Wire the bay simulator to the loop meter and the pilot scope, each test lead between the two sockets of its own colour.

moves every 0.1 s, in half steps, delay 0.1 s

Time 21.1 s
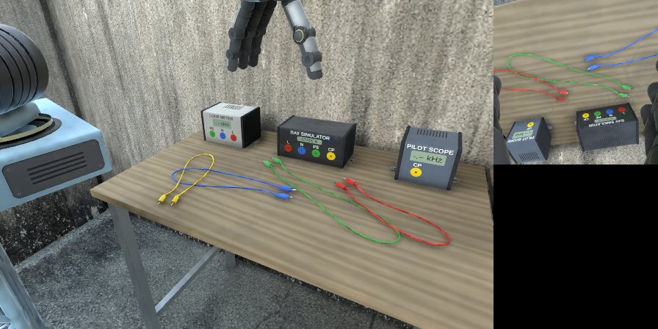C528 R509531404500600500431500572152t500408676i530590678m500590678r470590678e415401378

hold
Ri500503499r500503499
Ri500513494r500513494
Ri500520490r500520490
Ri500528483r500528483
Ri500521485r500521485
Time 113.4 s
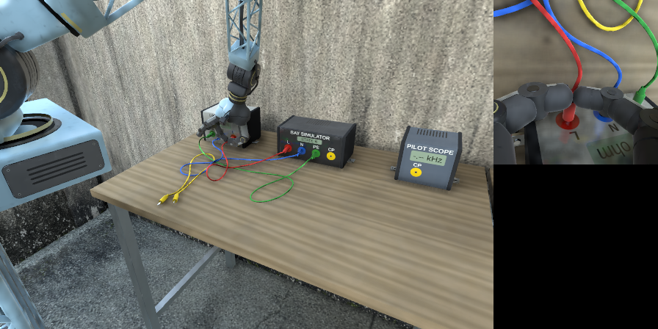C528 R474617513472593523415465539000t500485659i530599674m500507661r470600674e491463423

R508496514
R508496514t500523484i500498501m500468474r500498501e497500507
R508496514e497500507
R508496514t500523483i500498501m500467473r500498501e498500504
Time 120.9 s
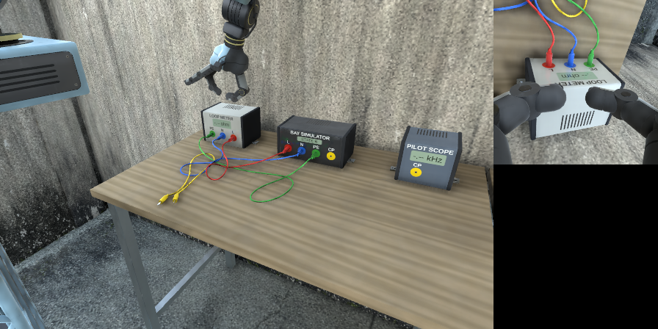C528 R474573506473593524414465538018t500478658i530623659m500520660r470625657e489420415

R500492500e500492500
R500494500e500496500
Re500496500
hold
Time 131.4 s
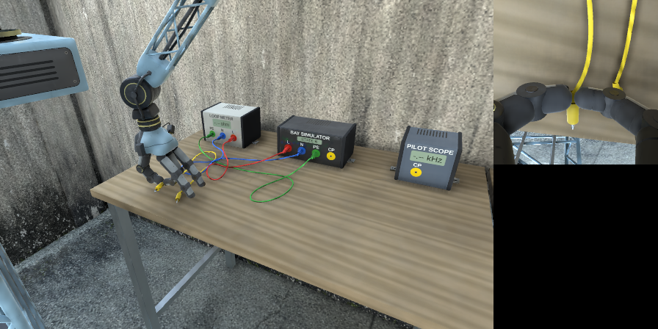C528 R431617445505600499593495464001t500484657i530603673m500509660r470602673e497455435

R500494500i500504498r500504498
hold
Ri500503498r500503498
R503500498500498500500
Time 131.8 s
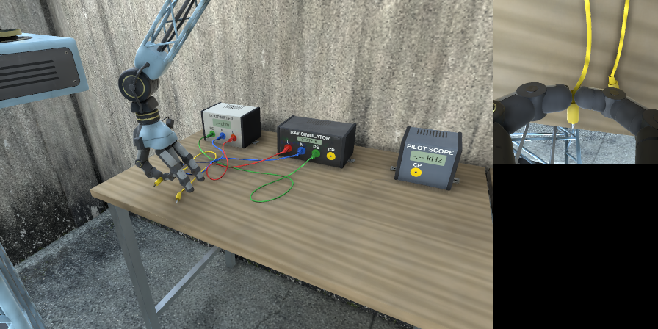C528 R431615445504600499593495464001t500484658i530606671m500509660r470605671e497454435

R520498486500492500500
R542496472500484500500
R568492454501476502500m500496498
R581490442500468503500t500503499i500499501m500495498r500499501e513444432
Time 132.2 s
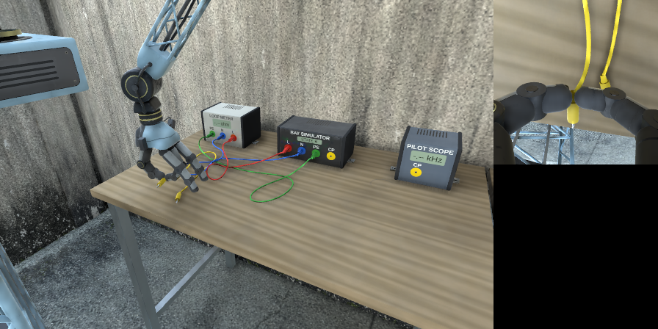C528 R435615442505600499595495469001t500484658i530606670m500509660r470607670e498451432

R593488434500464503500i500497502r500497502e508436428
R597488433500462503500e501436436
R597488433500462503500t500504498m500494497
R597488433498462501500i500497502m500493496r500497502
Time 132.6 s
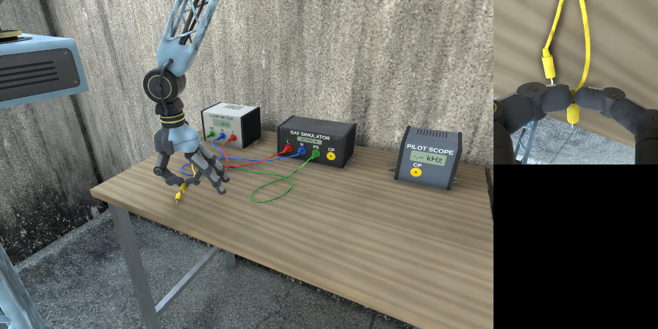C528 R452613430503600500600497493001t500484658i530604671m500509660r470605671e499439418

R597488433498462501500t500505498i500496502r500496502
R599488436498460501500i500495503m500492496r500494503
R602488444499454498500i500495503r500494503
R605490454499446496500
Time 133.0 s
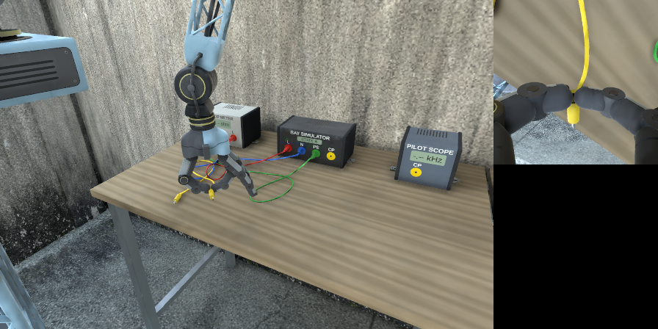C528 R472610417501600500598499520000t500485658i530600674m500508660r470600673e498429409

R605492474500436493500t500505497i500497501r500497502
R603494493500430493500
R593496512501426492500
R581498528505426489500i500499500r500499500
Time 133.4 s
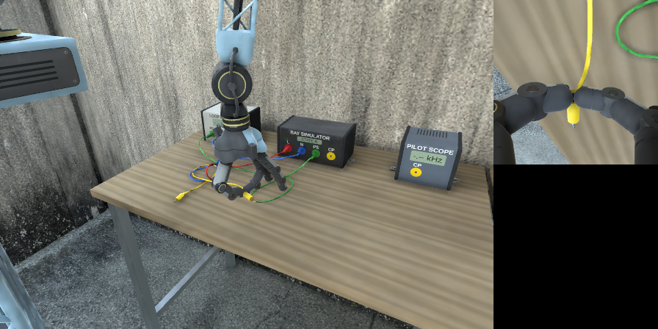C528 R493609411504600502580496559000t500485658i530596676m500508660r470596676e496424406

R572502542507424490500
R568502550510424490500
R564502552511426492500
R566502551513426493500
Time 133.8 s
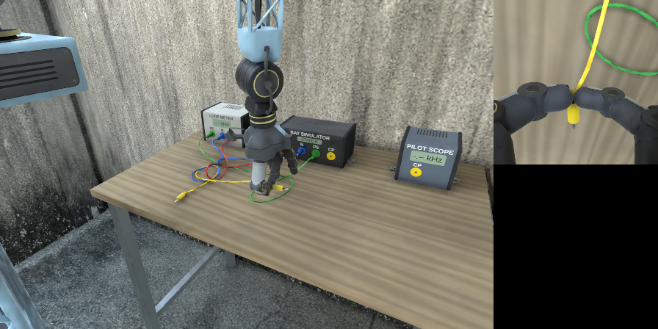C528 R508609418507599509538489592000t500485658i530595676m500508660r470595676e497425403

R565502549513426498500
R566502551514426500500
R566502551514426500500t500504498i500505498m500495497r500504498
R566502551516424501500i500508496r500508496e539580369
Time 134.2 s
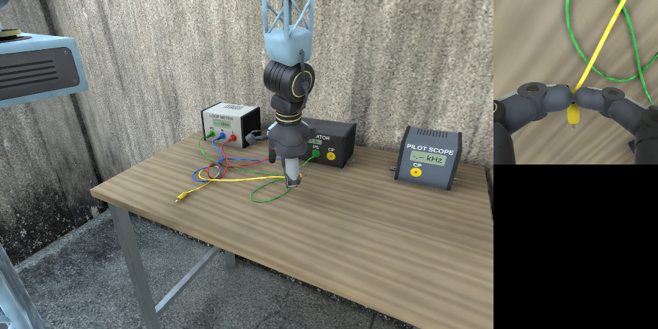C528 R523609430500598521481479596000t500485658i530595676m500508660r470595676e505434381

R566502551515424504500i500509496r500509495e536598376
R569502551515426507500i500507496r500507496e533612395
R566504551513430508500e530620432
R564508552512434506500i500503498r500503498e528620470
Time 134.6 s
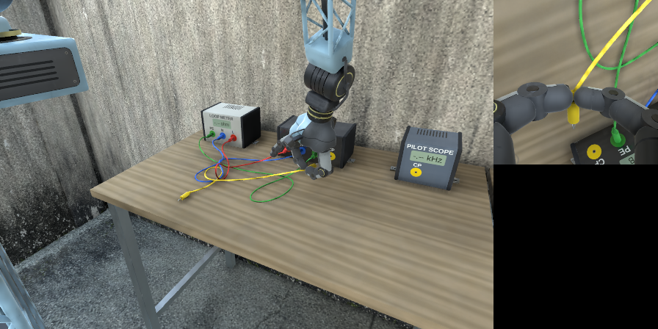C528 R536609440484595526436470571000t500485658i530605671m500508660r470604671e512455361

R554518552509450506500e523602508
R543528550505468504500e518582536
R530534545
R520530538502496499500
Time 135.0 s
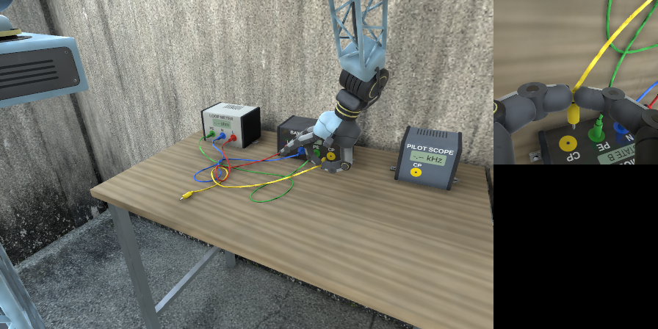C528 R547614450472593523419464546000t500485658i530607670m500508660r470607670e516473366

R511516522
R503506508r500500501
R501500502t500503499i500499501m500496498r500499501
Rr500499501
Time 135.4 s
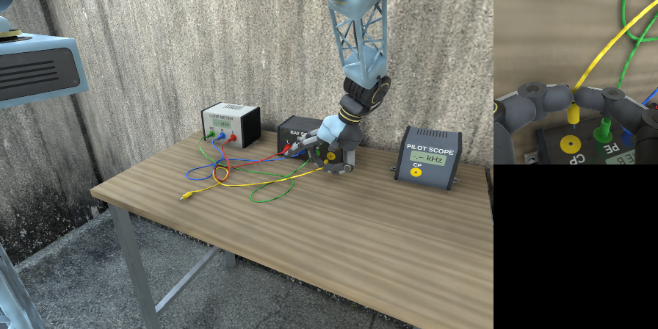C528 R549617454472593524418464545000t500485658i530607670m500508660r470607670e516475368

R500500500i500500501
Ri500501500r500501500
R502500503
R509498513i500502498
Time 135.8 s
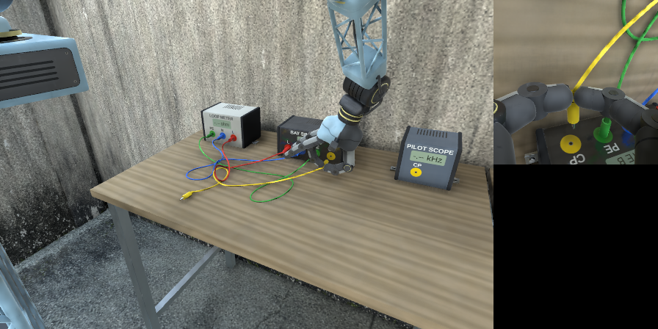C528 R549617454473593524418464545000t500485658i530607670m500508660r470607670e516475368

R516498526
R519498530500498500500i500501499r500501499
R517500527
R510504520
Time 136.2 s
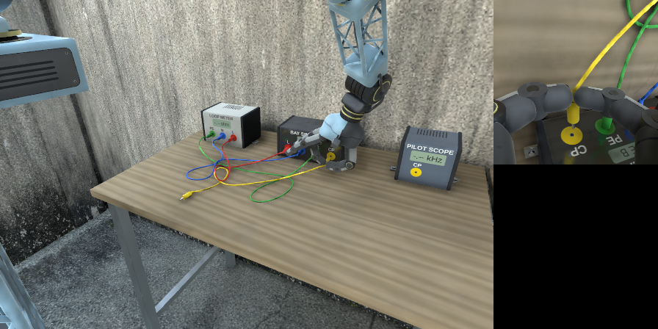C528 R551616458473593524418464545000t500485658i530608669m500508660r470607670e516477372

R505508514i500499501r500499500
R503508510
R501506509
R501504509
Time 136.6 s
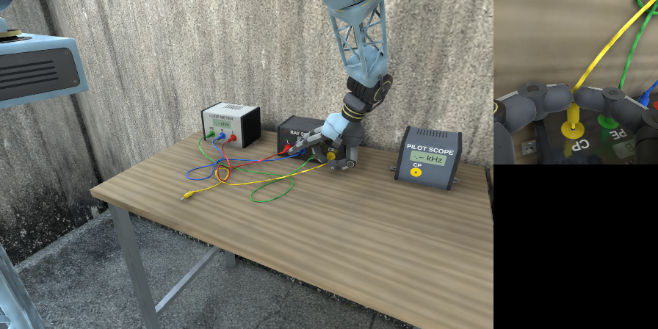C528 R553618462472593524418464545000t500485658i530608670m500508660r470607670e517480375

R503502508
R502498506502498499500
R500496503502494499500
R498494501503492498500
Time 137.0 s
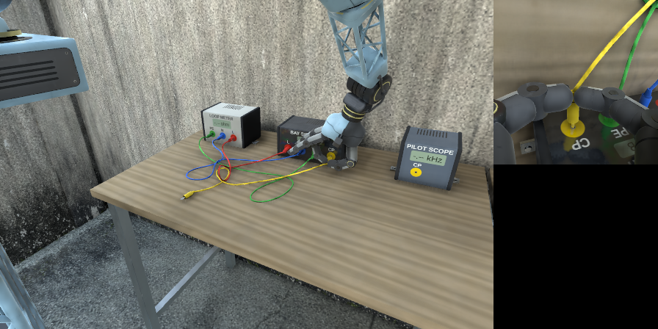C528 R553618463473593524418464544000t500485658i530608670m500508660r470607670e517481376

R500494503503492498500
R500496503503494498500
R500496503502494499500t500504497i500499501m500495497r500498501
Ri500498501m500494497r500497502
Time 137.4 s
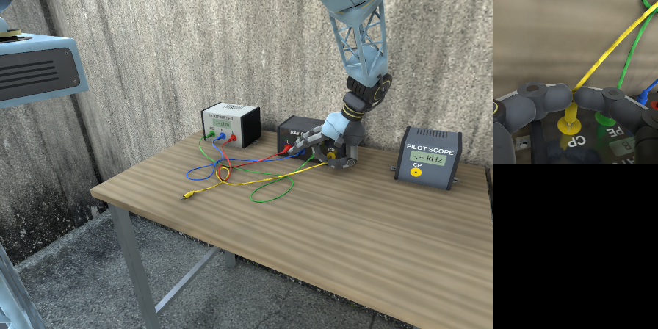C528 R553617463473593524415465540001t500484659i530608670m500508660r470607670e517481375

Ri500499500
Ri500500499r500499501
Ri500500499r500501499
Ri500501500r500502499
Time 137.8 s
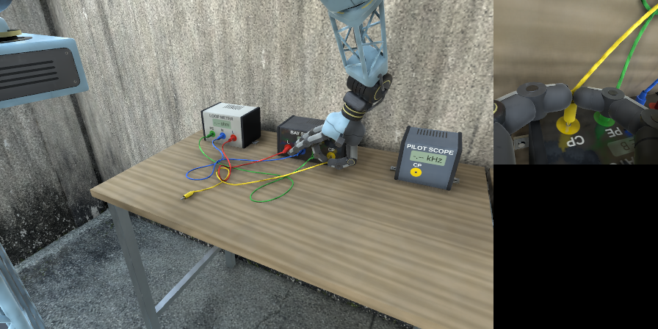C528 R553617463472593524415465538001t500484659i530606670m500508660r470604672e517481375

R502498506i500505497r500506496
R501496509i500507496r500508495
R502494513i500507495r500508495
R502494513i500506496r500507496
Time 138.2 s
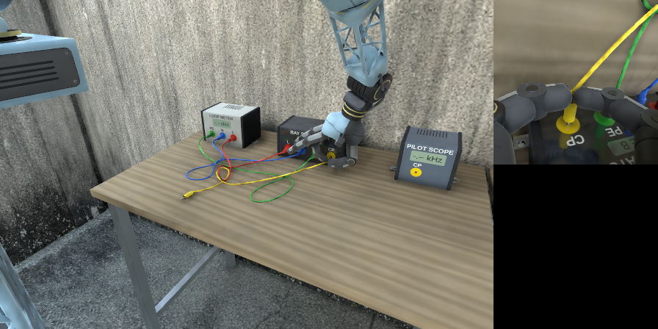C528 R553617463472593524415465538001t500484659i530612667m500508660r470611667e517481376

R505496514i500504497r500505497
R507496513i500503498r500502498
R506496515r500504497
R507496517
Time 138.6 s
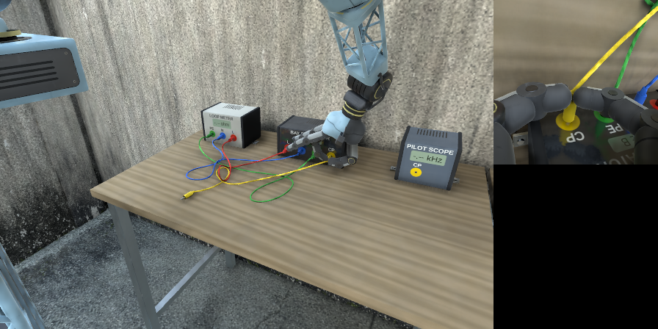C528 R554617464472593524415465539001t500484659i530617663m500508660r470615665e517481377

R508496519
R508496519
Rt500505497
Rt500506497m500494497
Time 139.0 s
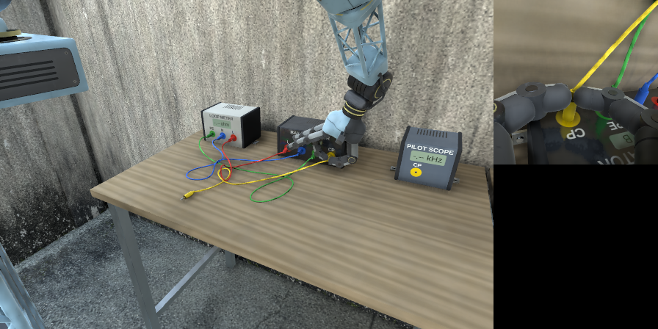C528 R554617466472593524415465539001t500483659i530617663m500508660r470619662e517482378

Ri500499501m500493496r500501499
Rt500507496
Rm500492495
Rt500508496i500500499m500491495r500501499
R503496508t500508495i500500499m500490494r500501499
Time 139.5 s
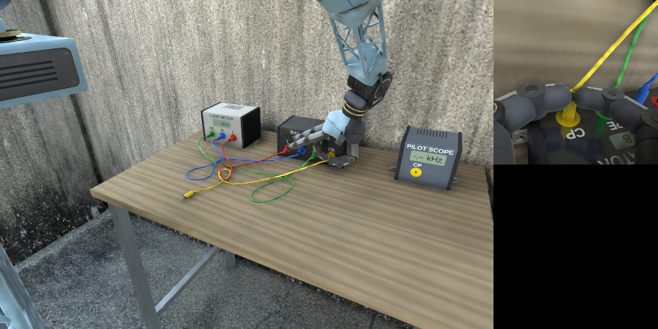C528 R554617466472593524415465539001t500484659i530617664m500508660r470617663e517482378

R501496502t500509495i500498502r500499500
R500496500i500493505m500489494r500499500
R499496498t500510494m500488493r500499501
Ri500496503m500487493r500499500
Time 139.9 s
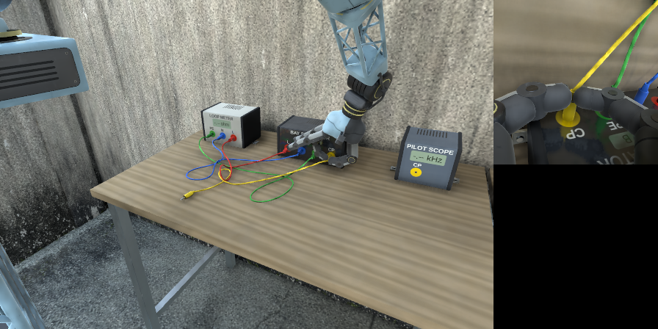C528 R554617466472593524415465538001t500484659i530616665m500508660r470612667e517481378

Ri500502499m500489493r500499500
R500498503t500509495i500503498m500490494r500498501
R502498503r500496503
R502500503t500505496i500504497m500496496r500502499
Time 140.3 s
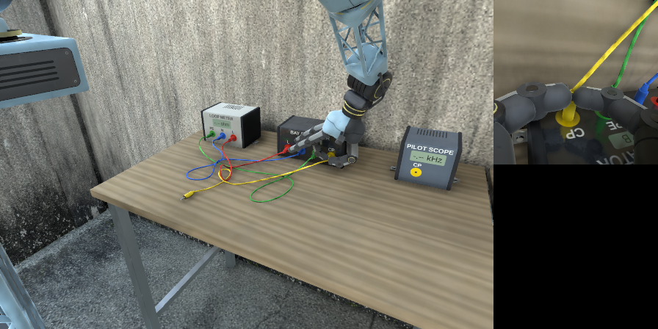C528 R554617466472593524415465538000t500484659i530609669m500507660r470610669e517481378

Rt500499498i500511491m500506499r500510492
R501500502t500495499i500513490m500511500r500515488
Rt500494500i500510492m500512501r500511491
Rt500494500i500507494m500508501r500508494
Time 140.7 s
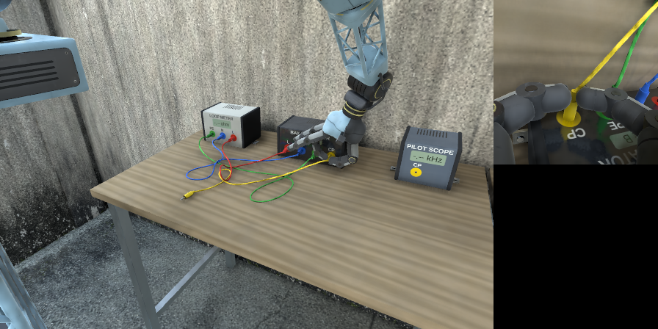C528 R555617466472593524415465538010t500482658i530620661m500515660r470620661e517482378

Rt500497499m500503500
hold
Rt500501500i500503497
R500496497
R503482488
